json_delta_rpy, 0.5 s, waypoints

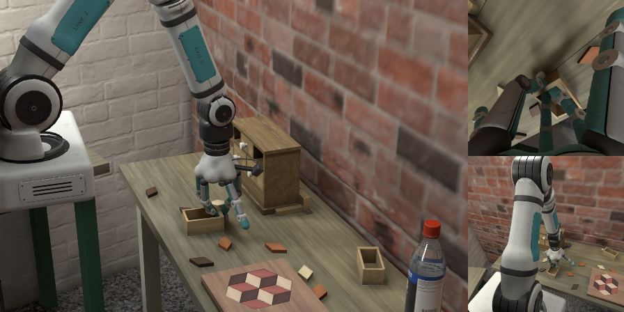R 464 64 773, 1 0 -100, -100 7 -1, 7, tips 0 -12 146, 111 -36 131, 7 9 146, -7 9 147, -112 -36 130. Base. Camera 19 -1410 1579, 29 87 -40, 95 -31 0

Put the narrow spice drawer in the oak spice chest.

{"arm": {"position": {"x": -2.0, "y": 2.4, "z": 39.3}, "rotation": {"roll": 0.3, "pitch": -0.5, "yaw": -9.3}, "grip": 0.04, "thumb": {"thumb_x": 0.0, "thumb_y": 23.5, "thumb_z": -16.6}, "index": {"index_x": -11.1, "index_y": 3.7, "index_z": 9.3}, "middle": {"middle_x": -13.7, "middle_y": -18.5, "middle_z": -15.5}, "ring": {"ring_x": 12.6, "ring_y": -17.5, "ring_z": -15.4}, "little": {"little_x": 11.7, "little_y": 3.9, "little_z": 9.5}}, "base": {"forward": -0.3, "left": -0.5, "turn_left": 0.0}}
